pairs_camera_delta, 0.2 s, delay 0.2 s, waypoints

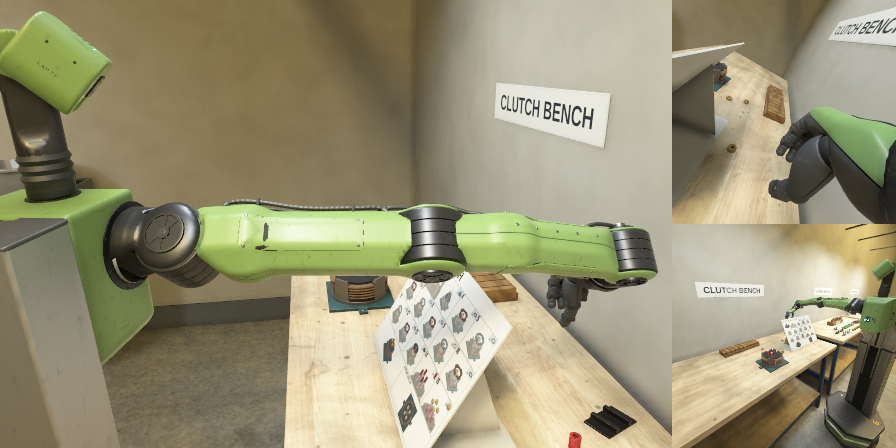R 406 157 873, 0 85 52, 12 -51 85, 33, tips 15 23 124, 24 71 125, 6 71 125, -10 41 66. Base. Camera 646, -5 -95 -32

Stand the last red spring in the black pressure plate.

position x=-2 y=+84 z=-57 rotation rx=-5.0 ry=+1.8 rz=+3.2 grip=-1 thumb thumb_x=+0 thumb_y=+0 thumb_z=+0 ring ring_x=+0 ring_y=+0 ring_z=-1 | base forward=+0 left=+0 turn_left=+0.0
